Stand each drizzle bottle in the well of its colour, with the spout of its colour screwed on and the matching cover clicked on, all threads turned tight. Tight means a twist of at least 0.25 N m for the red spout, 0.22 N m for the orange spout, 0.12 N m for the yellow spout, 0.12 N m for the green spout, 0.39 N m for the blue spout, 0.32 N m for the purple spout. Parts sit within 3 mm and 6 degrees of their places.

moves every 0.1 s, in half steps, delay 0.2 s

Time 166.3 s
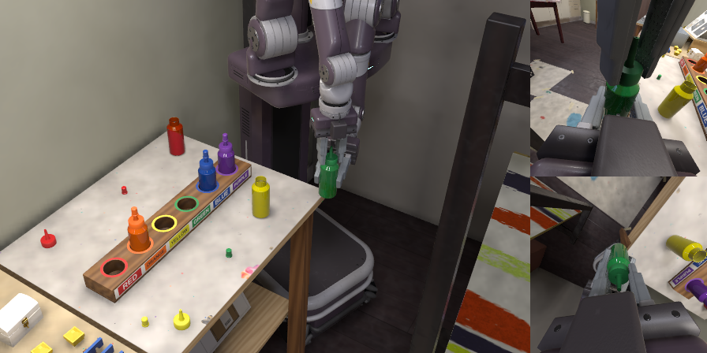C538 R544713536500600500401500487032e526598570 L542727533470526408405499531042e562643591

R500498503499608502500
R500498503499608502500
R500498503498606499500
R500498503498606499500
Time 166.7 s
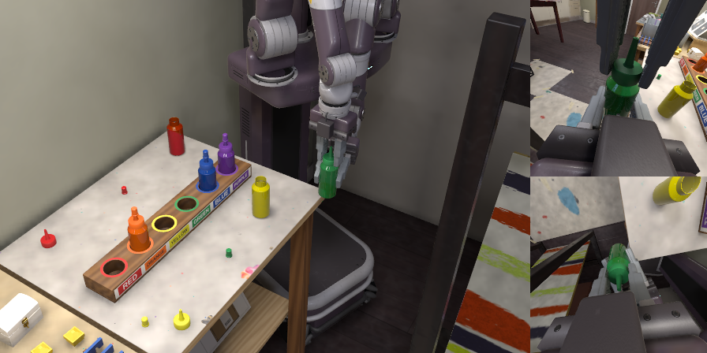C538 R544713536500600499423500564032e526598570 L542727533470526408405499531042e562643591

R500498503500606500500
R500498503500608500500
R500498503500608500500
R500498503500606500500
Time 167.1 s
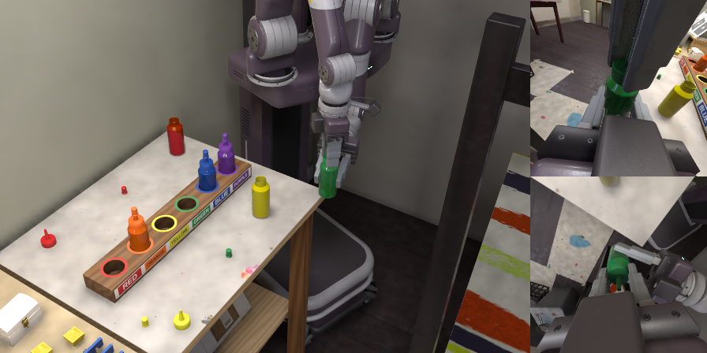C538 R544713536500600499505501600032e526598570 L542727533470526408405499531042e562643591

R500498503500600500500
R500498503500560500500
R500496503500522500500
hold
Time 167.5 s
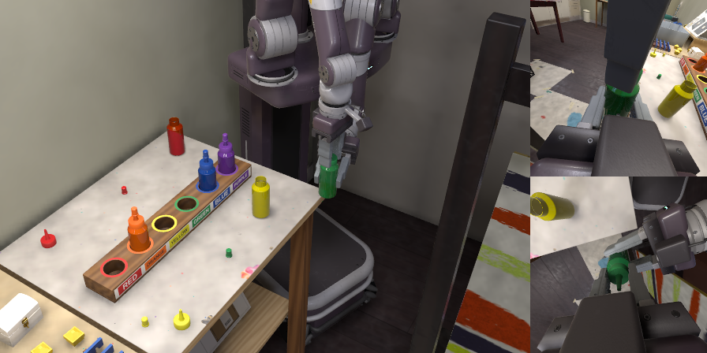C538 R544713536500600500567500574032e526598570 L542727533470526408405500531042e562643591

hold
R500498503500500500512
hold
hold
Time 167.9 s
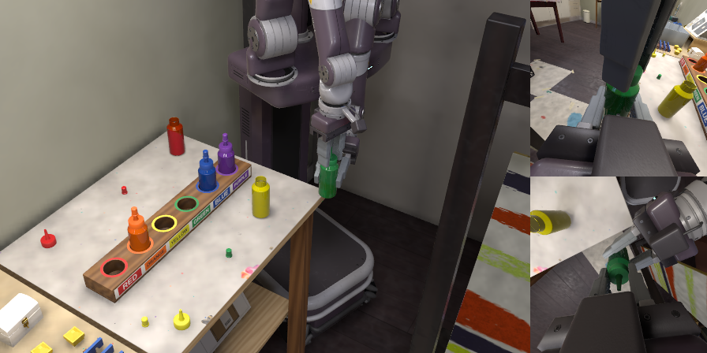C538 R544713536500600499574501567032e526598571 L542727533470526408405500531042e562643591

hold
R500498503500492500500
R500498503500460500500
R500498503500424500500
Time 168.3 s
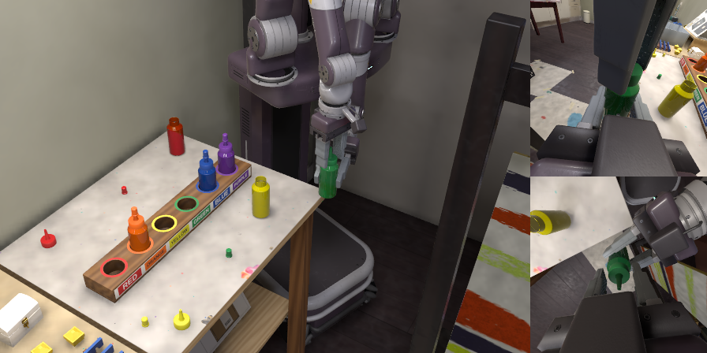C538 R544713536500600499574500567044e526598571 L542728533470526408405500531042e562643591

R500498503500406503500
R500498503500406503500
R500498503500404500500
R500498503500404500500
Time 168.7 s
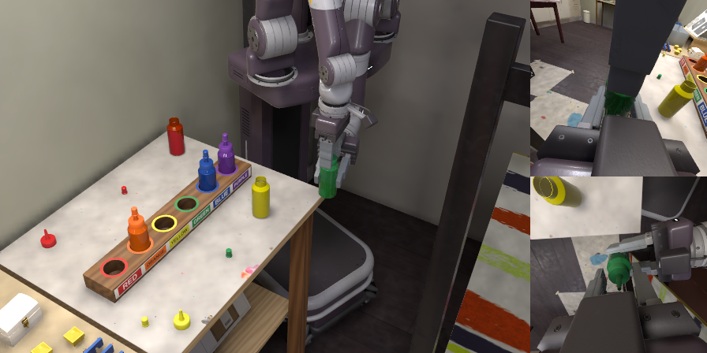C538 R544713536499600499534501594044e526598571 L542727533470526408405500531042e562643591

R500498503502406501500
R502498501502404501500
R502498501500404500500
R500498503500406500500
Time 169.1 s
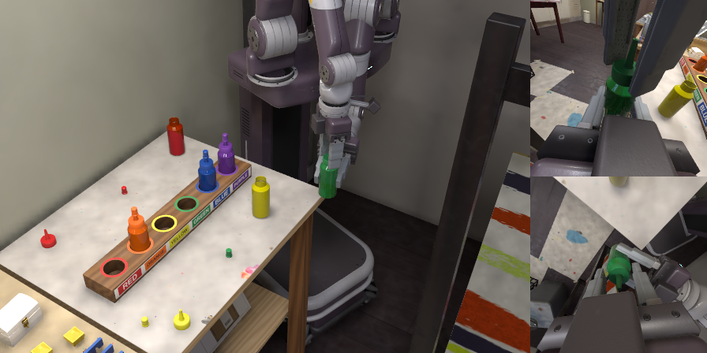C538 R544713536499600499463500593044e526598571 L542727533470526408405500531042e562643591

R500498503502406501500
R500498503502406501500
R500498503500404500500
R500498503500404500500
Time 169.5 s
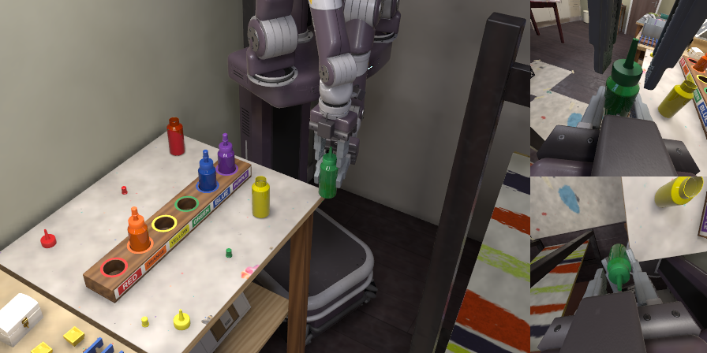C538 R544713535500600500407500536044e526598570 L542727533470526408405500531042e562643591

R500498503500406503500
R502498501500412503500
R502498501500446500500
R500498503500482500500
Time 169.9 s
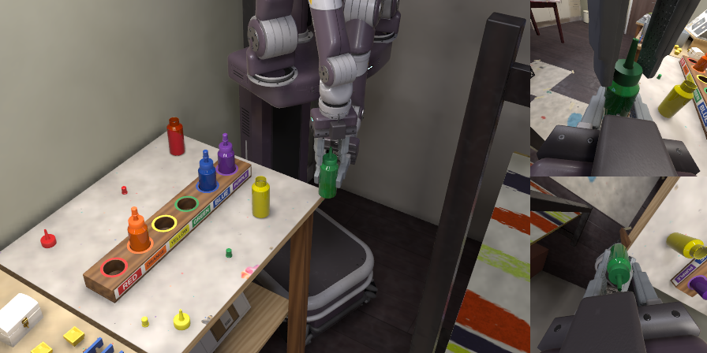C538 R544713536500600499404499473044e526598570 L542727533470526408405500531042e562643591

R499498504500498500500
R500498503500500500460
R500498503500500500460
R500498503500500500460
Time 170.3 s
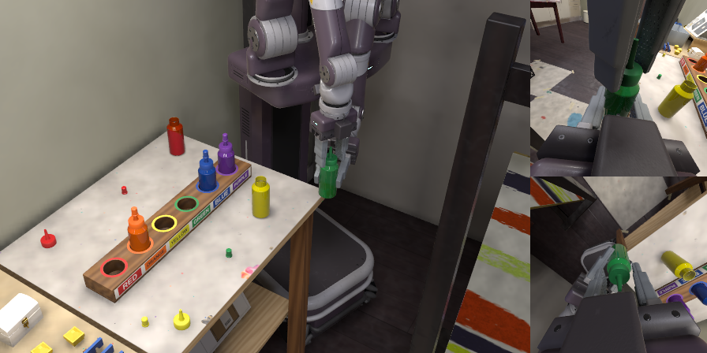C538 R544713536500600499413499450044e526598570 L542727533470526408405500531042e562643591

R500498503500502500490
R500498503500506500490
R500498503500532500490
R500498503498560499500
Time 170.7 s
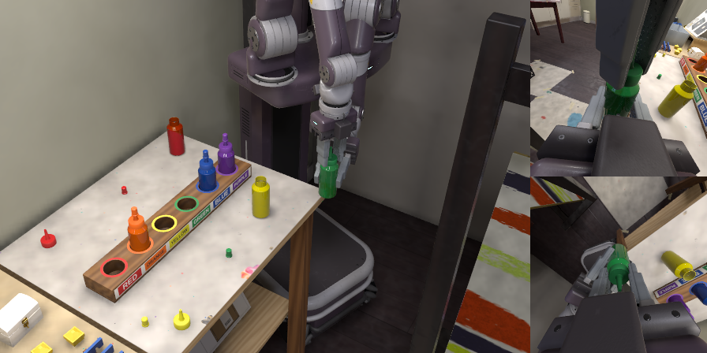C538 R544713535500600500413500450032e526598570 L542727533470526408405500531042e562643591

R500498503498570499500
R500498503500572500500
R500498503500572500500
R500498503498572499500
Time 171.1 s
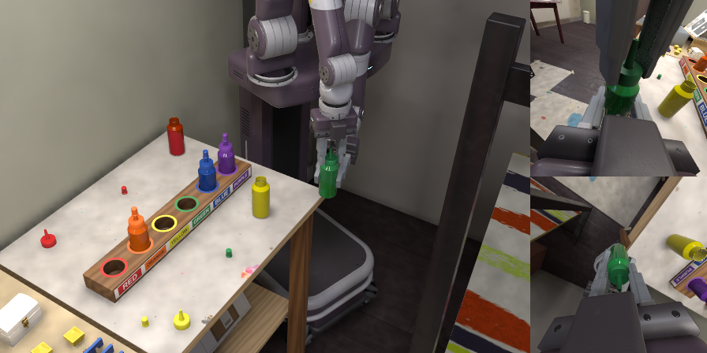C538 R544713535500600500400500493032e526598570 L542727533470526408405500531042e562643591

R502498504498572499500
R502498504498572499500
R500500503498572499500
R502500501498572499500
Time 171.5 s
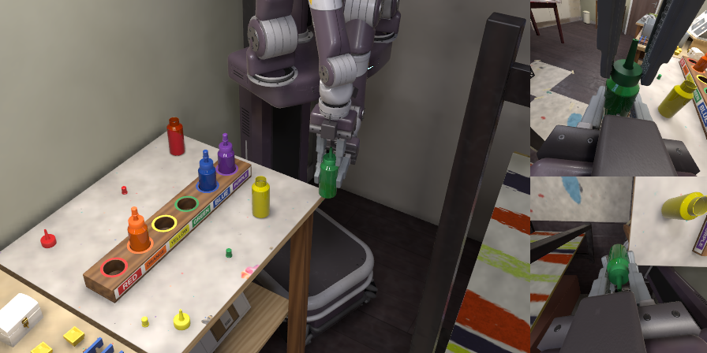C538 R544713536500600500408500540032e526598570 L542727533470526408405500531042e562643591

R502498501498572499500
R500498503500494500500 L500498503500500500500
hold
hold
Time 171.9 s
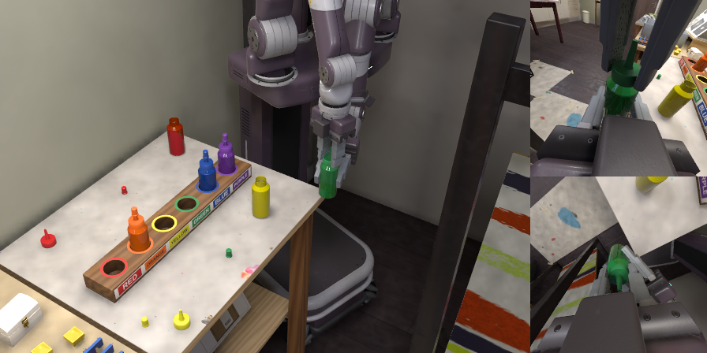C538 R544713536500600500441500581033e526598570 L542727533469526409405499532042e562643591

hold
hold
R500498503500506500500
R500498503500512500500
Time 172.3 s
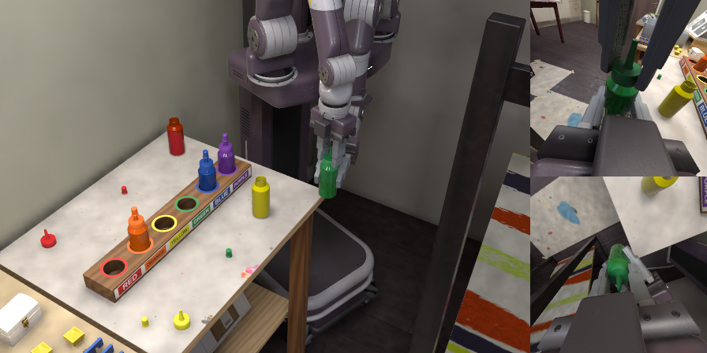C538 R544713536500600500431500572032e526598570 L542728533470526408405500531042e561643591

R500498503500510500500
hold
hold
hold
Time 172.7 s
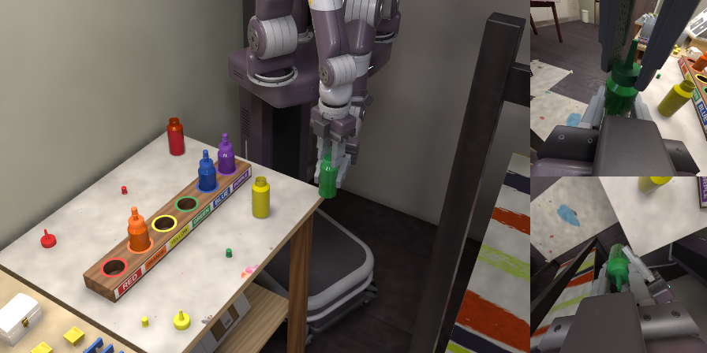C538 R544713536500600500434500575032e526598570 L542728533469526409405499532042e562643591

hold
R499498504
hold
R500498506
hold
R499498504500502500500
L502498501500498500526
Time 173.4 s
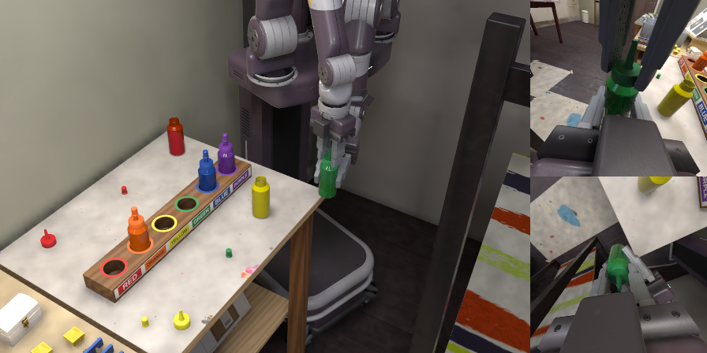C538 R544713536500600500434500576032e526598570 L542728533469526409405500532042e562643591

hold
hold
hold
hold
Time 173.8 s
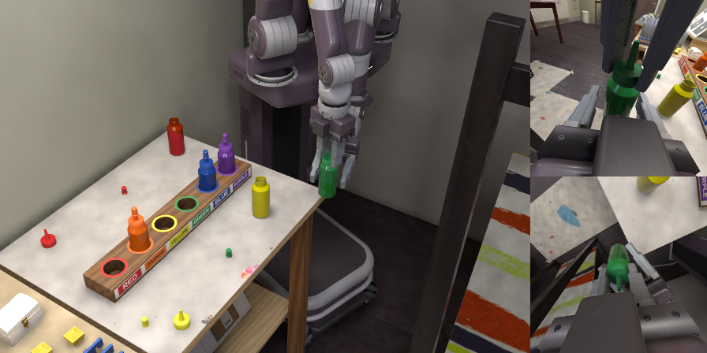C538 R543713536500600500435500576032e526598570 L542728533469526408405500532068e562643591

R498498493500502500500
R494498482500506500500
R488498468499510502500
R484496455497514500500
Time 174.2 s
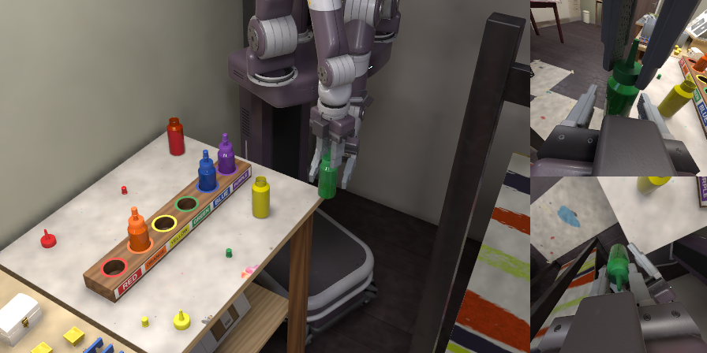C538 R543713534500600500437500577032e525599569 L542728533470526408405500531068e562643591

R477498447500516500500
R467498443499518502500
R442496448499524502500
R414492456497530500500
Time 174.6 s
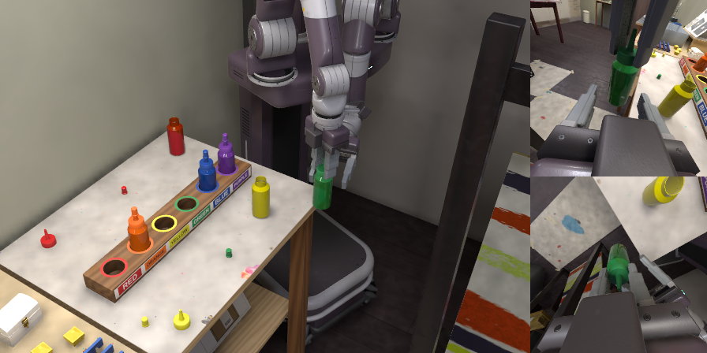C538 R539713524500600501445499583032e524601564 L542728533470526408405500531068e562643591

R400490470499534502500
R395490479499536502500
R392490485499534502500
R393490493500534503500
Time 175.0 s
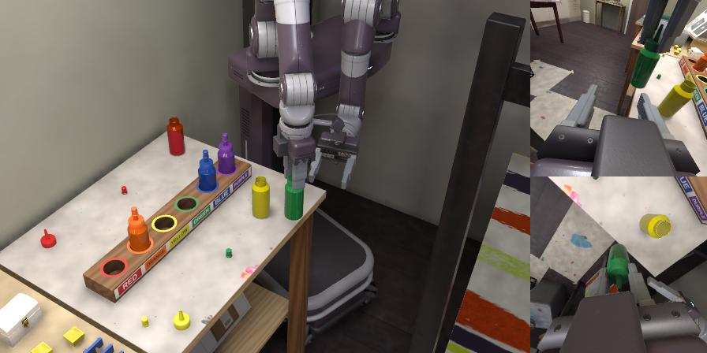C538 R520712514501600500466500594032e516602559 L542728533469526408405500532068e562643591

R393492506500534503500
R392492516500534503500
R394490528500534503500
R398490539502534501500
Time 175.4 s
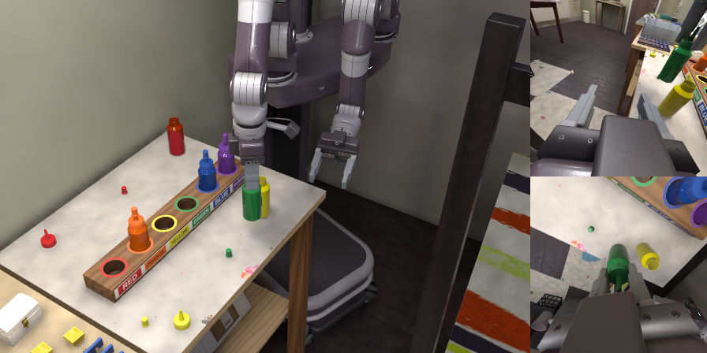C538 R496711513501600500491500600032e504602559 L542728533469526408405500532068e562643591

R402490548500534500500
R405492553500534503500
R412498554500532503500
R424504546502528501500
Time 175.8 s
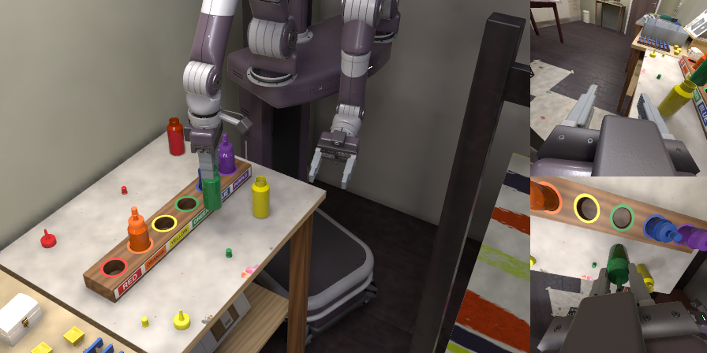C538 R473709521502600500518500598032e493601563 L542728533469526408405500532068e562643591

R450510531502518501500
R479514516500508503500
hold
hold
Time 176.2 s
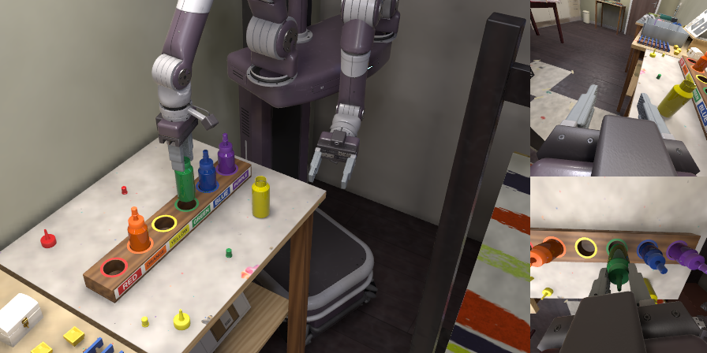C538 R459711528501600500534499594032e485602567 L542727533469526408405500532068e562643591

R502498501
hold
hold
hold
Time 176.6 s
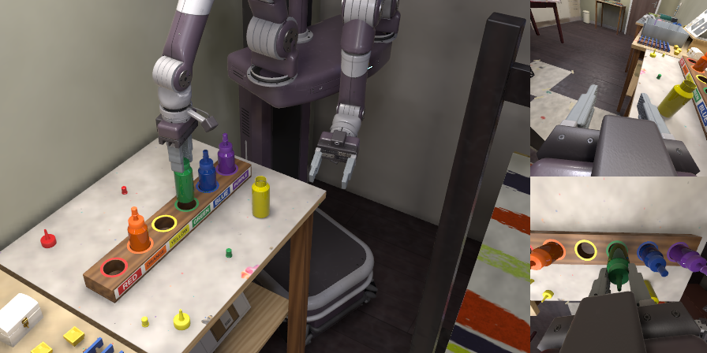C538 R459712529500600500535500594032e485602566 L542727533469526408405500531068e562643591

R503504500
R503510497
R503512497501500498500
R503512497
R501512498
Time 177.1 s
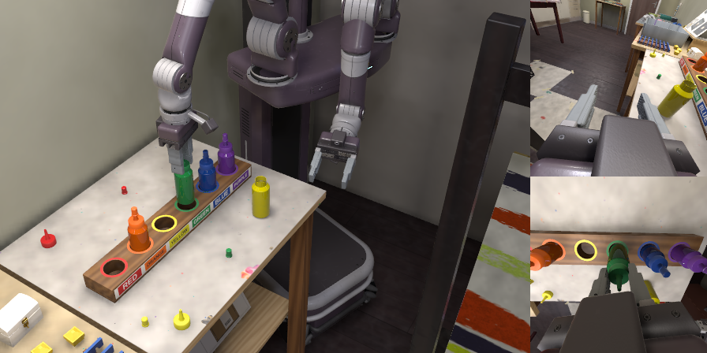C538 R459713528500600500535500594032e485603565 L542727533469526408405500531068e562643591

R502512501
R502508501
hold
hold
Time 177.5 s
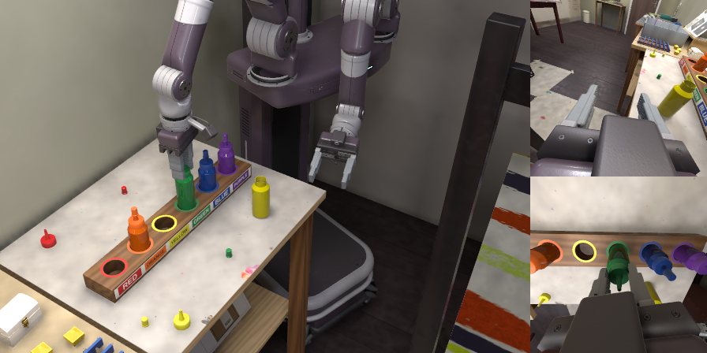C538 R459716527501600501535498594032e483605563 L542728533469526408405500531068e562643591

hold
hold
R500506503
R502516501
R502522501
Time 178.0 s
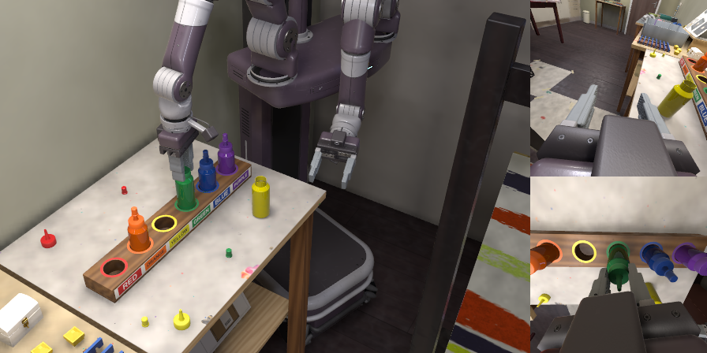C538 R459717527501600501535499594032e483605563 L542727533470526408405500531068e562643591

R502524504
R502520504
R502514501
R502506501
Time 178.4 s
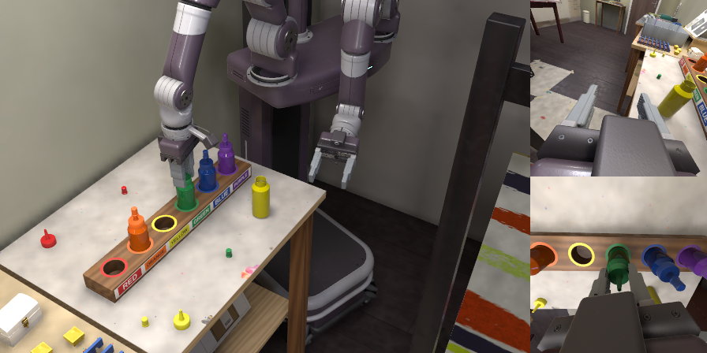C538 R459722527501600501535499594032e482608561 L542728533470526408405500531068e562643591

R502502501500500500514
hold
hold
hold
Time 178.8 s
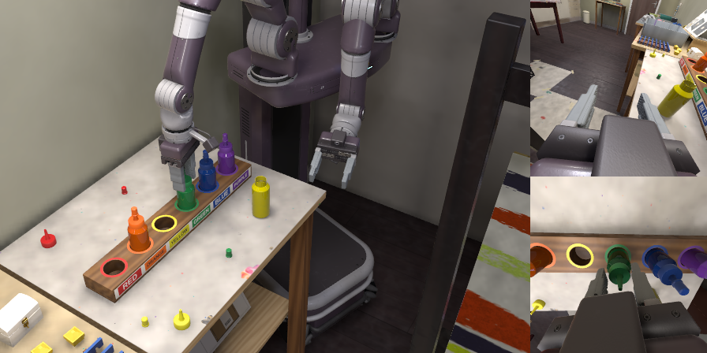C538 R459724527501600501535498594046e481609560 L542727533470526408405500531068e562643591

R500496503
R500488503
R500478503
R500460503
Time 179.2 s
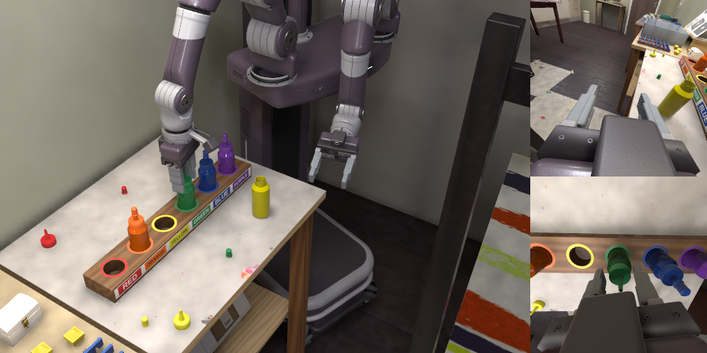C538 R459724527501600501535498594046e481610560 L542727533469526408405500531068e562643591

R503446500500500500484
R514446486500494500500
R528456466500486500500
R543496447500480500500
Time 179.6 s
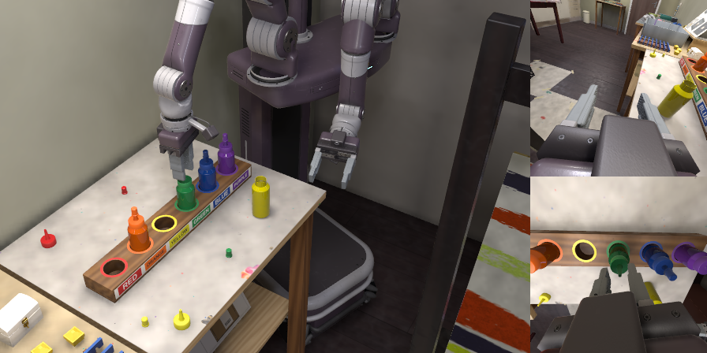C538 R460715527501600501534499594030e484605563 L542727533470526408405500531068e562643591

R555534432500474500500
R559554427500474500500
R559560427497474500500
R560562430497476500500
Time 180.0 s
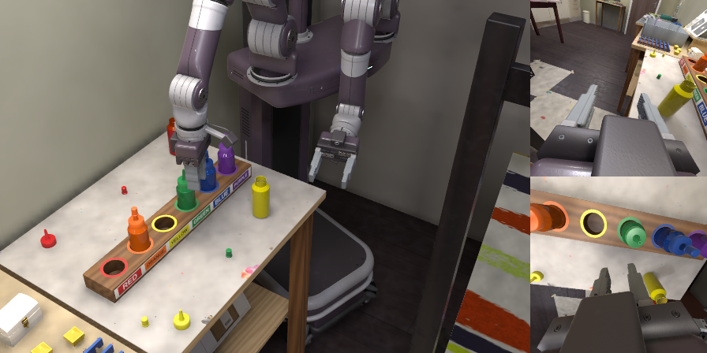C538 R472718512500600502516498599030e489609554 L542728533470526408405500531068e562643591

R556564434497478500500
R545572447497482500500
R532572462496488499500
R520556480497494497500 L499498502
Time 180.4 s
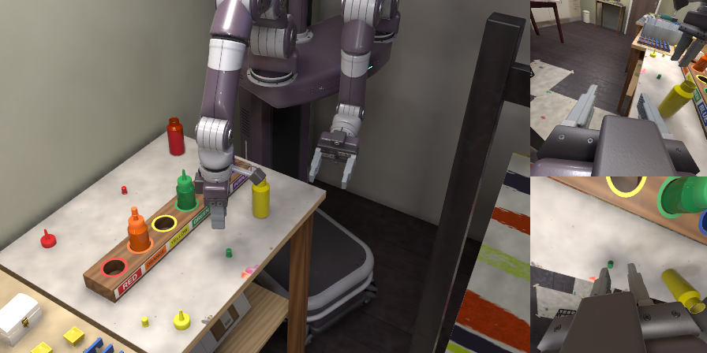C538 R483730499499600501501499600030e493618543 L542728533470526408405500531068e562643591

R507532495
R502512501
R500502503
hold
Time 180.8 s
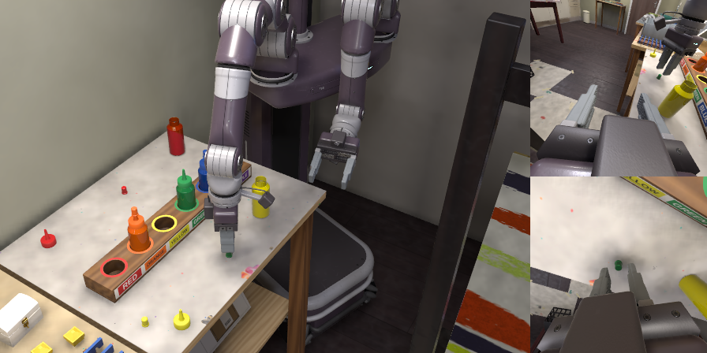C538 R486741495500600501497499600030e495628536 L542728533470526408405500531068e562643591

hold
R500510503
R502522501499500502500
R502528501
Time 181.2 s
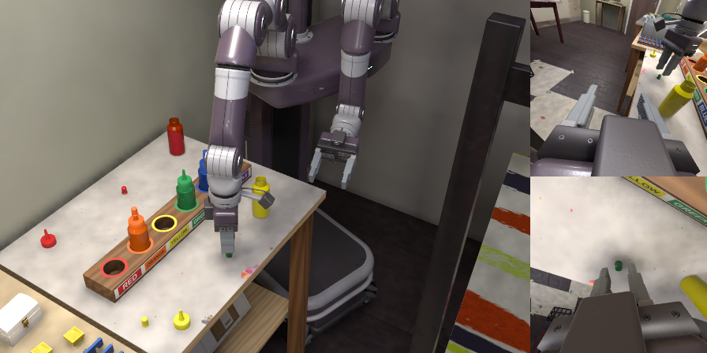C538 R486742494500600500497500600030e495629536 L542728533469526408405500531068e562643591

R502526501
R500516503
R500506503500500500469
hold
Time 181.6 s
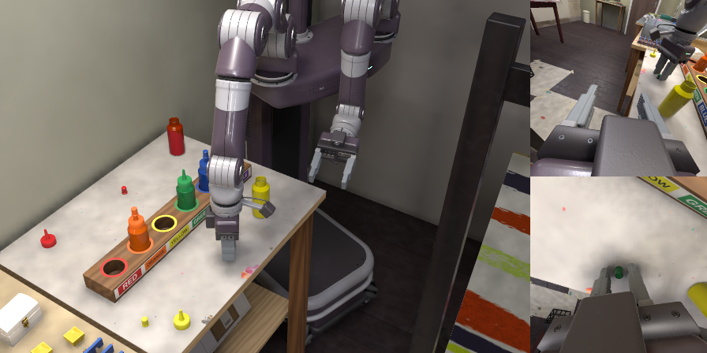C538 R486748494500600500497500600030e495633534 L542728533470526408405500531068e562643591

hold
R500498503
R500496503
R500488503
R500476503
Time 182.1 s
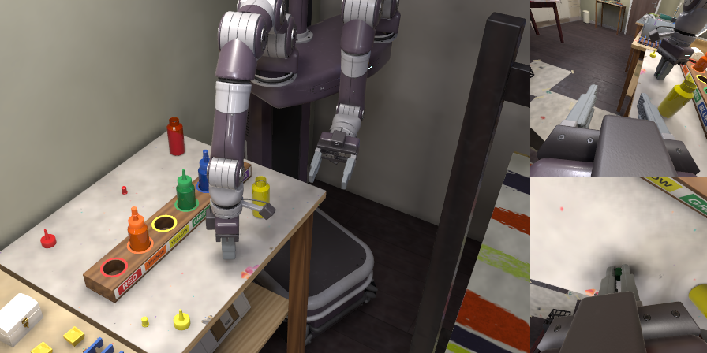C538 R486748494500600500497500600012e495634534 L542728533469526408405500531068e562643591

R496450507
R491424513500502500500
R478410532500508500500
R464410548500514500500
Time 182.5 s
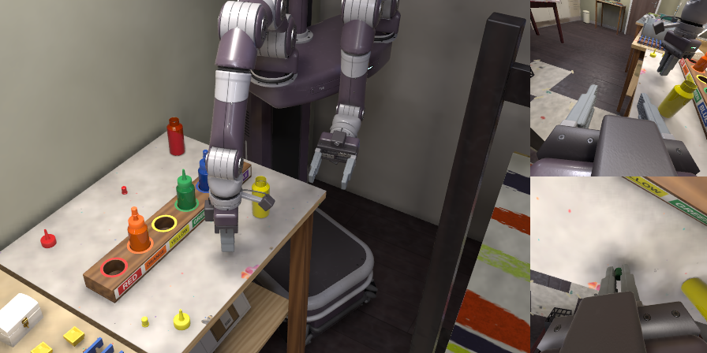C538 R486741495500600500497500600012e495629536 L542728533469526408405500531068e562643591

R451420564500518500500
R442430574503522500500
R438438579503524500500
R437442580502526501500
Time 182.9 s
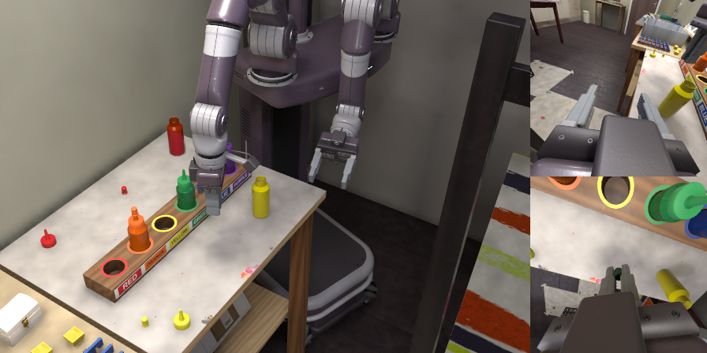C538 R477722506500600498508502600012e492614548 L542728533469526408405500532068e562643591

R441450579502528501500
R448460571503526500500
R464482548503518500500
R484502525
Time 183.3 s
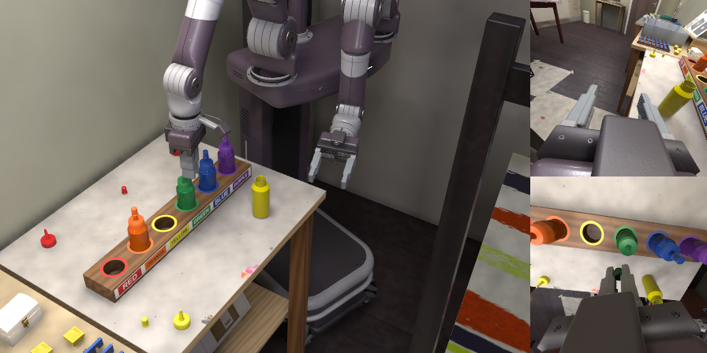C538 R463711522500600499527501596012e488603563 L542727533469526408405500532068e562643591

R494506510502504501500
hold
hold
hold
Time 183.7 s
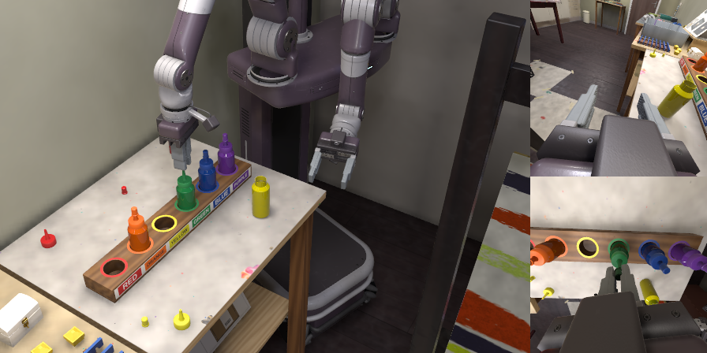C538 R459711527500600500534500594012e486602566 L542728533470526408405500531068e562643591

R503504503
R505510504
R503514503
R500514503
